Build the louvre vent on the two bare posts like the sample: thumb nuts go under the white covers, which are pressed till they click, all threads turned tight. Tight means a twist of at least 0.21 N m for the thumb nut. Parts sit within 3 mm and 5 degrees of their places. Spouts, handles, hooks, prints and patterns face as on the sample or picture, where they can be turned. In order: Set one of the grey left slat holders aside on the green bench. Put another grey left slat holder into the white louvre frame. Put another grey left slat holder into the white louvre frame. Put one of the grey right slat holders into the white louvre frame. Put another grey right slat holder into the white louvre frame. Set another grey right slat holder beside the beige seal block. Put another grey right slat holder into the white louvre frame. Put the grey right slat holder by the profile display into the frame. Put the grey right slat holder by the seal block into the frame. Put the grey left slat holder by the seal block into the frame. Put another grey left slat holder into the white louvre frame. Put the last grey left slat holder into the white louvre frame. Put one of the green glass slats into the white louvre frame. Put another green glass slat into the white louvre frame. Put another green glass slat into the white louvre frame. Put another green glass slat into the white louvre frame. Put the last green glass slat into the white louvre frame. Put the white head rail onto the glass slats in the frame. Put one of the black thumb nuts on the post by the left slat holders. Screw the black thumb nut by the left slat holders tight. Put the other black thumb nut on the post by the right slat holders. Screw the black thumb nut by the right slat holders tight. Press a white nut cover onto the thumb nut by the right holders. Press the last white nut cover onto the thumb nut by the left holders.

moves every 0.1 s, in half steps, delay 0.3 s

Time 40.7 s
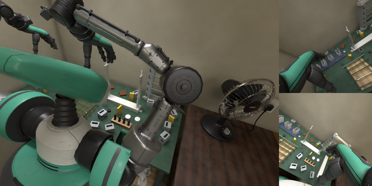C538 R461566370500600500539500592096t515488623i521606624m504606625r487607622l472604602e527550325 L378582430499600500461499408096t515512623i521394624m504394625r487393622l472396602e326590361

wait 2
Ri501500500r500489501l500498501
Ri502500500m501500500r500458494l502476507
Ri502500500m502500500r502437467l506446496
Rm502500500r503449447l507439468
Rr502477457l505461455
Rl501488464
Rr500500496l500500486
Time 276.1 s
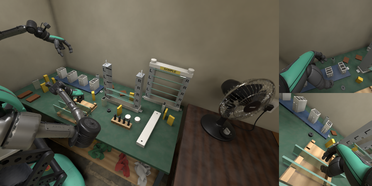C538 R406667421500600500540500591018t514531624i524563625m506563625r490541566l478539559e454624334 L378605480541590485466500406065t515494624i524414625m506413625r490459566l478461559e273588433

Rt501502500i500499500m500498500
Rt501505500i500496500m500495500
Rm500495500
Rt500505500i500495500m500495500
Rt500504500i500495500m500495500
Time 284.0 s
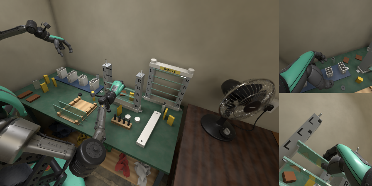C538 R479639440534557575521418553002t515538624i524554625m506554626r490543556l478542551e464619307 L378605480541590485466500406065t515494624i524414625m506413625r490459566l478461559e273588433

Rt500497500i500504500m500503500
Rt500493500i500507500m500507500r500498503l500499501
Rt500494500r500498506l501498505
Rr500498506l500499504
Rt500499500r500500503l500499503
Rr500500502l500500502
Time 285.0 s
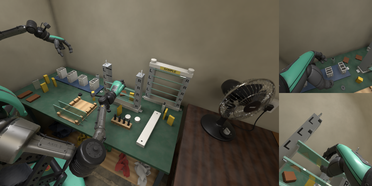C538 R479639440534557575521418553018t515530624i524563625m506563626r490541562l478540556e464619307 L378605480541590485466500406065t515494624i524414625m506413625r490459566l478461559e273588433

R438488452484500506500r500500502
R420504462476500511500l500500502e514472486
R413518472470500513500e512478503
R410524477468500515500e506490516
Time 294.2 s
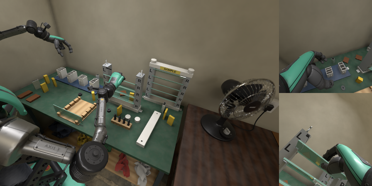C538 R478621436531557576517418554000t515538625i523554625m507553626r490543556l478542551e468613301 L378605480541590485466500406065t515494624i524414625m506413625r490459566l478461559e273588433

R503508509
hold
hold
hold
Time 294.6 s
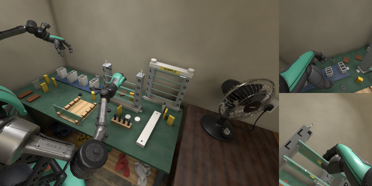C538 R479624439531557576517418554000t515538625i523554625m507553626r490543556l478542551e467615304 L378605480541590485466500406065t515494624i524414625m506413625r490459566l478461559e273588433

R502502501t500511496i499495498m499494497
Rt500503499i500499499m500499499
Rt500499500i500501500m500501500
Rt500499500i500501500m500501500
Rt500498500i500502500m500502500
Rt500497500i500502500m500502500
Rt500494500i500507500m500509500r500499502l500499501
Rt500494500i500507500r500496504l500500503
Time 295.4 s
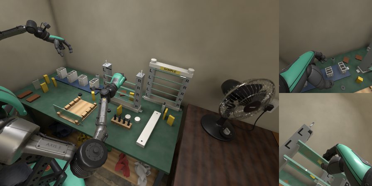C538 R480625440531557576517418554003t515537625i524556625m507555626r490543556l478542551e467616304 L378605480541590485466500406065t515494624i524414625m506413625r490459566l478461559e273588433

Ri500505500r500499505l500499504
Rm500502499r500499503
Rr500501504l501497504
Rl501498503
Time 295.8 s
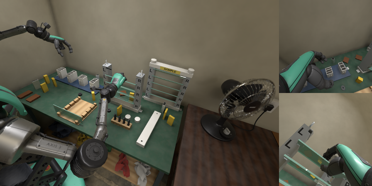C538 R480625440531557576517418554015t515532625i524562625m507562626r490542558l478541552e467616305 L378605480541590485466500406065t515494624i524414625m506413625r490459566l478461559e273588433

R496494492r500501503l501499503
R482478469498500499500r500500502
R465470448494500501500l500500502
R441486444487502506500r500499501l500500501e518458459
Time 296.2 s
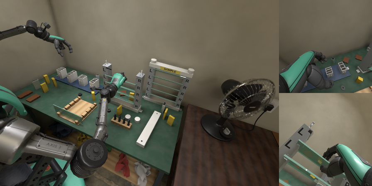C538 R480625440531557576517418554019t515530625i524563625m507564625r490541563l479539557e467616305 L378605480541590485466500406065t515494624i524414625m506413625r490459566l478461559e273588433

R420514450476502511500r500499501
R409532459470502513500r500499501
R406540464467502514500
R405544466467502514500
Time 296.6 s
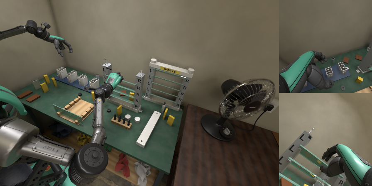C538 R472621431530561573519421558019t515530625i524563625m507564625r490541565l479539559e469610297 L378605480541590485466500406065t515494624i524414625m506413625r490459566l478461559e273588433

R405542466470502513500
R405542466470502513500e496514536
R405544466467502514500e495516544
R407544467467502514500e489524550
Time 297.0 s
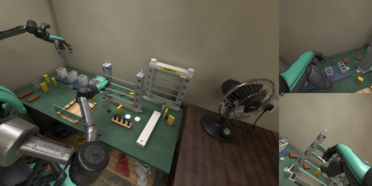C538 R453630422524579557527438574019t515530625i524563625m507564625r490540566l479539560e470608298 L378605480541590485466500406065t515494624i524414625m506413625r490459566l478461559e273588433

R407544467468502515500e482532553
R407544467468502515500e477534557
R407544467468502515500
R407544467470502513500
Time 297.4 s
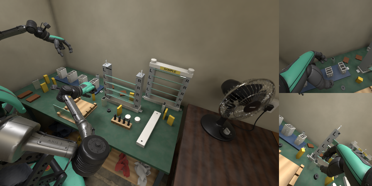C538 R432640414516592537534460585019t515530625i524563625m507564625r490540566l479539560e468613307 L378605480541590485466500406065t515494624i524414625m506413625r490459566l478461559e273588433

R413542469470500513500
R425536472473500511500
R444528480480502508500e472520535
R471514490489500505500
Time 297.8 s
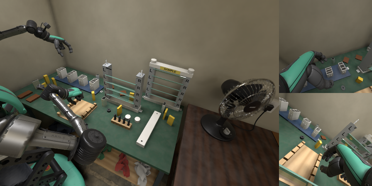C538 R411650406507599515538484591019t515530625i524563625m507564625r490540566l479539560e462621318 L378605480541590485466500406065t515494624i524414625m506413625r490459566l478461559e273588433

hold
hold
hold
R500500500
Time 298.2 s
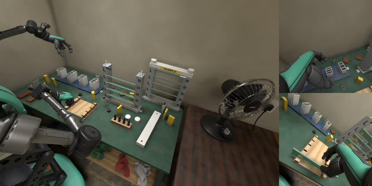C538 R399657401500600500539500592019t515530625i524563625m507564625r490540566l479539560e456626326 L378605480541590485466500406065t515494624i524414625m506413625r490459566l478461559e273588433

hold
R500502500
hold
hold
R496528499500504500500
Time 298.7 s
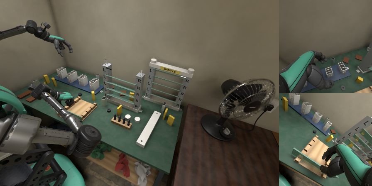C538 R399657401500600500538500592019t515530625i524563625m507564625r490540566l479539560e456626326 L378605480541590485466500406065t515494624i524414625m506413625r490459566l478461559e273588433

R493554500500506500500
R494562501
R497552501
R498532499
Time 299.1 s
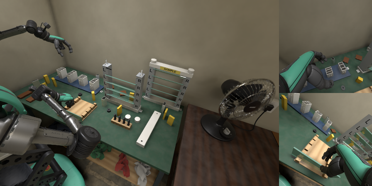C538 R398661401500600500540500592019t515530625i524563625m507564625r490540566l479539560e455626325 L378605480541590485466500406065t515494624i524414625m506413625r490459566l478461559e273587433

hold
hold
hold
hold
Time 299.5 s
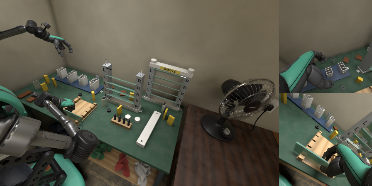C538 R398670401500600500541500591019t515530625i524563625m507564625r490540566l479539560e453630323 L378605480541590485466500406065t515494624i524414625m506413625r490459566l478461559e273588433

hold
R503498499
hold
R500498500
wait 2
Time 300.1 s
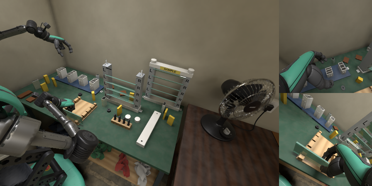C538 R398670401500600500541500591019t515530625i524563625m507564625r490540566l479539560e453630322 L378605480541590485466500406065t515494624i524414625m506413625r490459566l478461559e273588433

Rt500504500i500497500m500498500
Rt500506500i500495500m500496500
Ri500495500m500496500
Rt500506500i500495500m500495500
Rt500505500i500495500m500495500
Rt500505500i500495500m500495500
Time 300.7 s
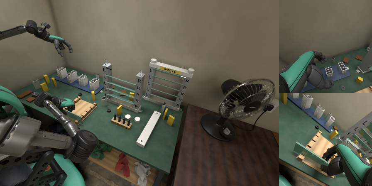C538 R398670401500600500541500591012t515534625i524560626m507561625r490540566l479539560e453630322 L378605480541590485466500406065t515494624i524414625m506413625r490459566l478461559e273588433

Rt500506500i500494500m500495500
Rt500501499i500499499m500497500
Rt500509497i499496498m499498499
Rt501516494i498494497m499496497r500500497l501500498
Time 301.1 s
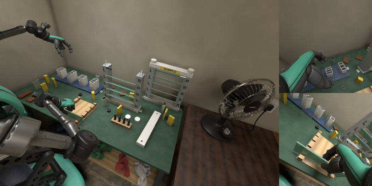C538 R398670401500600500541500591003t515538625i524555626m507556625r490540566l479539560e453630322 L378605480541590485466500406065t515494624i524414625m506413625r490459566l478461559e273588433

R500494500t502521492i498491497m499493496
R500466500r500500497l501500497e507490512
R502436501t502518493i498490496r500500497l501500497e509484523
R502416501r500500497e507482529
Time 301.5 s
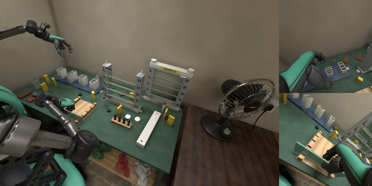C538 R398670401500600500541500591001t515539625i524555626m506555625r490540564l479539559e453630322 L378605480541590485466500406065t515494624i524414625m506413625r490459566l478461559e273588433

R502408501i497490496r500500497l500500498e503480531
R508406506504500498500m499492496r500500497l500500498e506476530
R519410510508502496500e510472525
R541418522515502491500r500501498l500501498e521468509
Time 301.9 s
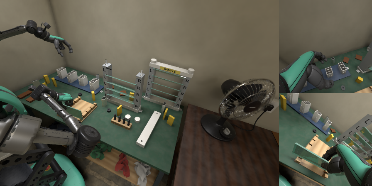C538 R398656401500600500541500591000t515540625i524554626m506555625r490540561l480539555e455627326 L378605480541590485466500406065t515494624i524414625m506413625r490459566l478461559e273588433

R562426534524500489500e532464488
R574434537528500487500e538466472
R578438537529500485500r499501499l500501499e536468464
R579438536532500485500e533468457
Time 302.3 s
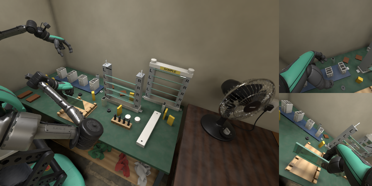C538 R405638405505599509541490591000t515540625i524554626m506555625r491540558l479540553e457621331 L378605480541590485466500406065t515494624i524414625m506413625r490459566l478461559e273587433

R582440532532500485500e530470450
R583444526530500484500r500501499l500501499e526472446
R587446524529502485500e524474442
R590448523530502487500e521476439
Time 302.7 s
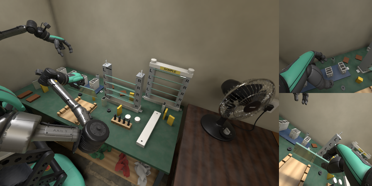C538 R422624414515594530539467586000t515540625i524554626m506555625r490541557l478541552e465614323 L378605480541590485466500406065t515494624i524414625m506413625r490459566l478461559e273588433

R592450520532500485500e515478438
R594454517530500484500e510480437
R594456514529500485500e507482442
R596458511530500487500e504486447
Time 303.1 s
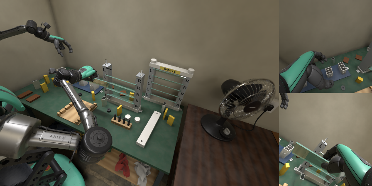C538 R441613420524583549535445576000t515540625i524554626m506555625r490542556l478542551e470608312 L378606480541590485466500406065t515494624i524414625m506413625r490459566l478461559e273588433

R594460510529500485500e501490455
R581466508526500486500e498496467
R563472506521500490500
R535486502
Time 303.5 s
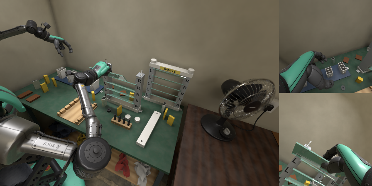C538 R462603424533568566528427562000t515540625i524554626m506555625r490542556l478542551e472604299 L378606480541590485466500406065t515494624i524414625m506413625r490459566l478461559e273588433

R512494501504500498500
hold
hold
hold
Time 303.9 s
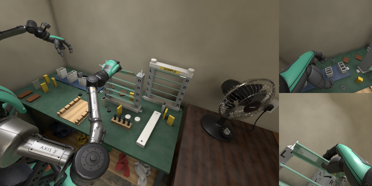C538 R474598425536558573523419553000t515540625i524554626m506555625r490542556l478542551e471603294 L378605480541590485466500406065t515494624i524414625m506413625r490459566l478461559e273588433

hold
R501502506504502505500
R503506514506502509500
R505508515504500508500
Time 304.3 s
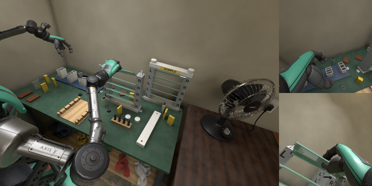C538 R474598425536557573523418553000t515540625i524554626m506555625r490542556l478542551e471604294 L378605480541590485466500406065t515494624i524414625m506413625r490459566l478461559e273588433

R506506513
R502506511
R501506510
R499506509
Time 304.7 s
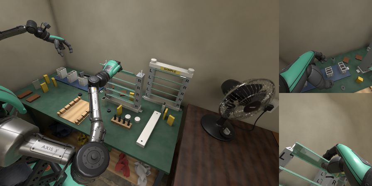C538 R474599428534557575527418550000t515540625i524554626m506555625r490542556l478542551e471606296 L378605480541590485466500406065t515494624i524414625m506413625r490459566l478461559e273588433

R501506510
R503508509500498500500
R506512509501496503500
R507514507502496504500
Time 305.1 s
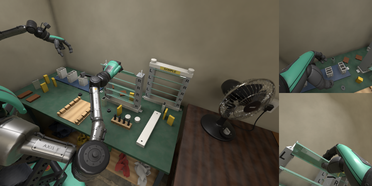C538 R475601430534557575527418550000t515540625i524554626m506555625r490542556l478542551e470607299 L378605480541590485466500406065t515494624i524414625m506413625r490459566l478461559e273588433

R508516506502496504500
R505510503
hold
R498498499
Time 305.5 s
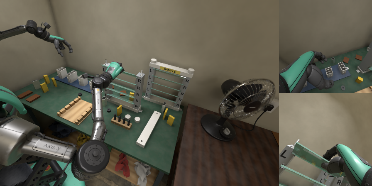C538 R476604432531557576527418550000t515540625i524554626m506555625r490542556l478542551e470609300 L378605480541590485466500406065t515494624i524414625m506413625r490459566l478461559e273588433

hold
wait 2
R503506507
R506514513
R508518517
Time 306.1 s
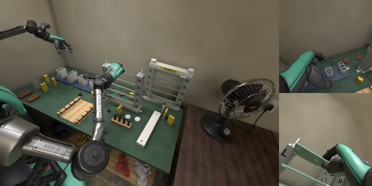C538 R477605433530557576527418550000t515540625i524554626m506555625r490542556l478542551e470610300 L378605480541590485466500406065t515494624i524414625m506413625r490459566l478461559e273588433

R507516519
R506514516
R506514513
R505510511
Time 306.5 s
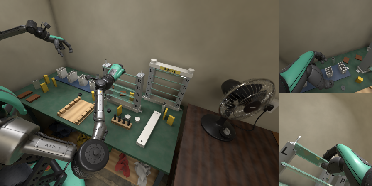C538 R478608436530557576527418550000t515540625i524554626m506555625r490542556l478542551e469611302 L378605480541590485466500406065t515494624i524414625m506413625r490459566l478461559e273588433

R503508509e502498508
hold
hold
hold
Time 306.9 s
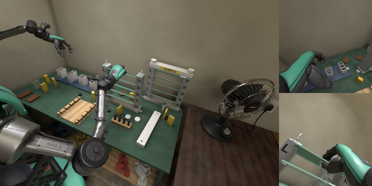C538 R479610439530557576527418550000t515540625i524554626m506555625r490542556l478542551e468613305 L378605480541590485466500406065t515494624i524414625m506413625r490459566l478461559e273588433

hold
R502502501
R502504504
hold
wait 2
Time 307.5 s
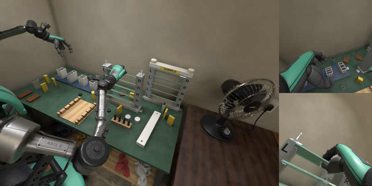C538 R479611439530557576527418550000t515540625i524554626m506555625r490542556l478542551e468613305 L378605480541590485466500406065t515494624i524414625m506413625r490459566l478461559e273588433

R502500501
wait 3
Rt502511497i499494498m500495498
Rt500502500i500499500m500499500
Rt500499500i500501500m500501500
Rt500499500i500502500m500502500
Rt500498499i500502499m500502499
Ri500503500m500503500
Rt500492499i500507500m500507500r500499502l500499502
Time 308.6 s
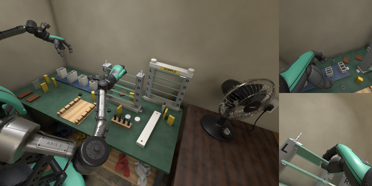C538 R479611439530557576527418550003t515538625i524555626m506556625r490542556l478542551e468613306 L378605480541590485466500406065t515494624i524414625m506413625r490459566l478461559e273588433

Rt500488500i500512500m500512501r500499504l500499503
Rt500484500i500515500m500516500l501497504
Rt500483500i500517500m500518500r500499506l501499505
Rt500482500i500517500m500518500
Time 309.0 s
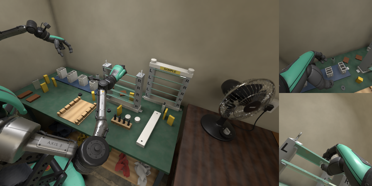C538 R480611440530557576527418550013t515533624i524561626m506562625r490541557l478541552e468613306 L378605480541590485466500406065t515494624i524414625m506413625r490459566l478461559e273588433

Rt500483500i500516500m500516500r500500504l500500503
Rm500508500r500500502
Rr500500502l500500502
hold
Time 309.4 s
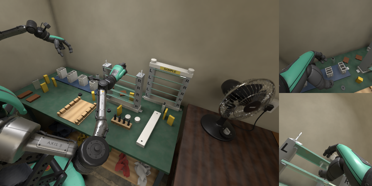C538 R480611439530557576527418550055t514513625i524582626m506584625r490540564l479540557e468613306 L378605480541590485466500406065t515494624i524414625m506413625r490459566l478461559e273588433

hold
R495494489
R486480467
R484476444496506502500
R494492433491518503500
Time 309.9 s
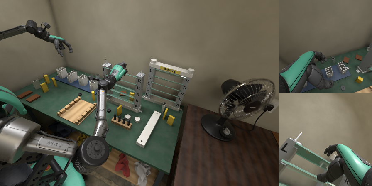C538 R480611439530557576527418550071t514504624i524589626m506589625r490540566l478539560e468613306 L378605480541590485466500406065t515494624i524414625m506413625r490459566l478461559e273588433

R505514434484526506500
R516530443483530508500
R523538451483532511500e501494488
R527540456483532511500e501496496
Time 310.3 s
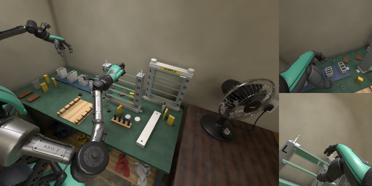C538 R477608429534560573531420551071t514504624i524589626m506589625r490540566l478539560e469610298 L378605480541590485466500406065t515494624i524414625m506413625r490459566l478461559e273588433

R529538457483532511500
R532542459484532513500
R535542461487532513500
R539540463487532513500
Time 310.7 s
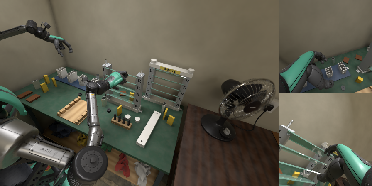C538 R482616417544570556548429551071t514504624i524589626m506589625r490540566l478539560e470608294 L378605480541590485466500406065t515494624i524414625m506413625r490459566l478461559e273588433

R540540464487532516500
R542540465489532517500
R542540465490532515500e499504512
R542540465490532515500
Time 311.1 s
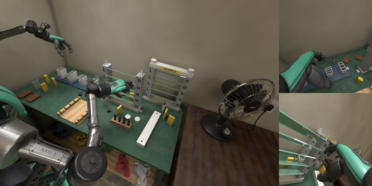C538 R490625408547580538566440544071t514504624i524589626m506589625r490540566l478539560e469610295 L378605480541590485466500406065t515494624i524414625m506413625r490459566l478461559e273588433

R544540467492532516500
R544542467493532517500
R545540465493532517500
R544540467495532518500
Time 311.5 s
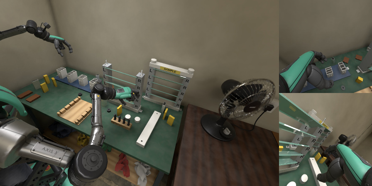C538 R499634400544587521582452531071t514504624i524589626m506589625r490540566l478539560e468611297 L378605480541590485466500406065t515494624i524414625m506413625r490459566l478461559e273588433

R543540471495532518500
R545540475498532518500
R547540480498530518500e498504528
R548540486500530519500e498504535
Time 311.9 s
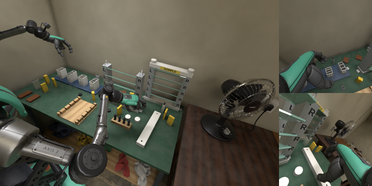C538 R508644392535594507593465512071t514504624i524589626m506589625r490540566l478539560e468614299 L378605480541590485466500406065t515494624i524414625m506413625r490459566l478461559e273588433

R549538494501532517500e496506546
R550538500502532516500
R552538505503532517500
R550538511505532518500
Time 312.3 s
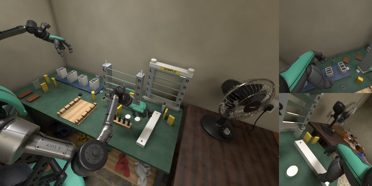C538 R517653388521598500597479490071t514504624i524589626m506589625r490540566l478539560e467615305 L378605480541590485466500406065t515494624i524414625m506413625r490459566l478461559e273588433

R548534515506530516500
R541530518504524512500
R532520514504518508500
R516508508
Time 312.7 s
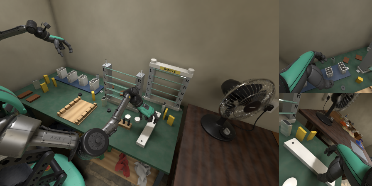C538 R528662389507600498594492467071t514504624i524589626m506589625r490540566l478539560e465616319 L378605480541590485466500406065t515494624i524414625m506413625r490459566l478461559e273588433

R506500502500502500500
hold
hold
R496524499
